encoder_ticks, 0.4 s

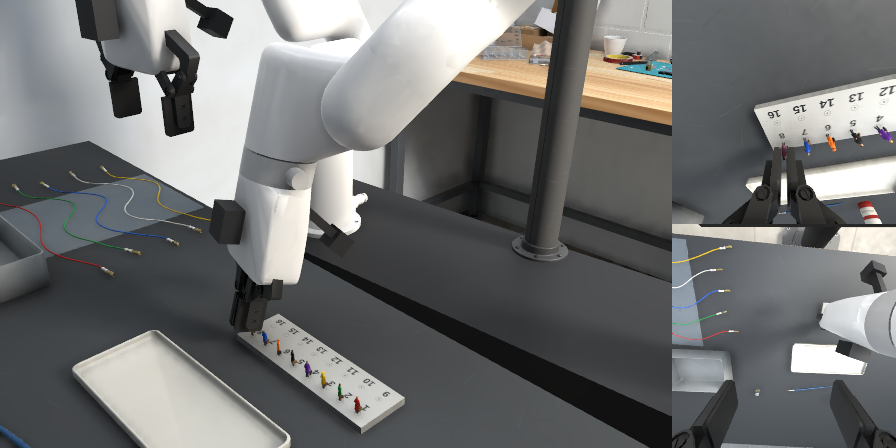R joints 93 -33 -59 116 -28 83 -138, 452 -207 247, 0 0 -100, 0 100 0, 89. L joints 60 19 -10 118 -9 31 -141, 433 -91 46, 24 -8 -97, 32 95 0, 5. Camera 798 375 426, -66 -61 -43, -68 74 0
3109,1673,1372,3370,1728,2992,479,89,2733,2265,1930,3393,1946,2397,446,5

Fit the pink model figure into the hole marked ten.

3109,1673,1372,3370,1728,2992,479,89,2732,2256,1932,3389,1945,2409,444,2
